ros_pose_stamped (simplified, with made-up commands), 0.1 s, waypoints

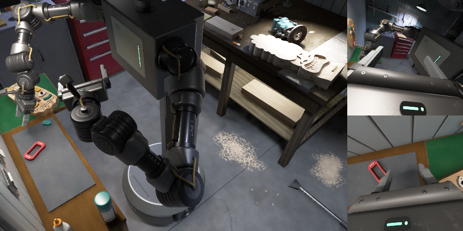R 577 -308 113, 50 2 -87, 5 -100 0, 69. L 360 131 549, -35 -94 -7, -93 34 12, 110. Base. Camera 534 790 1056, -42 -53 -74, -79 61 0
right_pose: {position: {x: 0.5770, y: -0.3076, z: 0.1133}, orientation: {x: -0.966, y: -0.023, z: -0.257, w: 0.004}}
right_gripper: {position: 0.0692}
left_pose: {position: {x: 0.3597, y: 0.1312, z: 0.5487}, orientation: {x: 0.454, y: -0.573, z: 0.354, w: 0.583}}
left_gripper: {position: 0.1100}
base: {forward: 0.0000, left: 0.0000, turn_left: 0.000}

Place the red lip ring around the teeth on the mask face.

right_pose: {position: {x: 0.5879, y: -0.2389, z: 0.1055}, orientation: {x: -0.954, y: -0.149, z: -0.256, w: 0.040}}
left_pose: {position: {x: 0.3596, y: 0.1310, z: 0.5491}, orientation: {x: 0.454, y: -0.573, z: 0.354, w: 0.583}}
base: {forward: -0.0001, left: 0.0000, turn_left: -0.001}
